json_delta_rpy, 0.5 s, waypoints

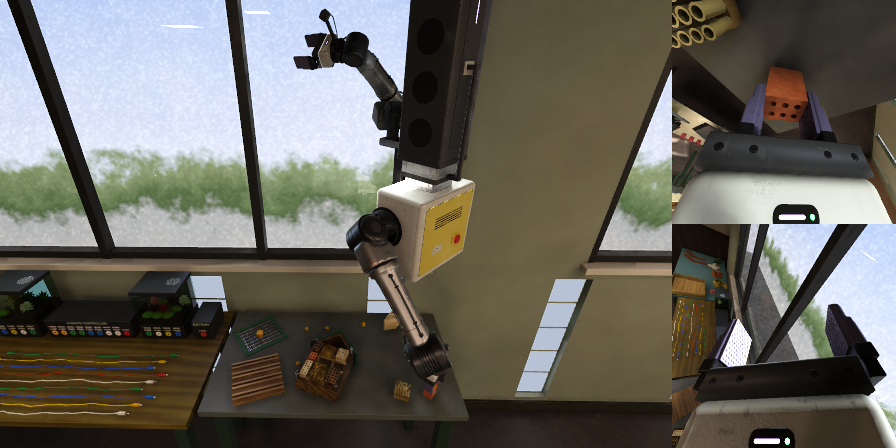R 400 175 1212, 90 44 -1, 36 -72 59, 94. L -146 36 61, 0 0 -100, 14 -99 0, 42. Base. Camera -566 891 1189, 67 -59 -44, -66 -75 0

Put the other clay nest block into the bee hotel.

{"left": {"position": {"x": 0.6, "y": 1.0, "z": 38.3}, "rotation": {"roll": 0.0, "pitch": 0.0, "yaw": -0.5}, "grip": 0.34}}
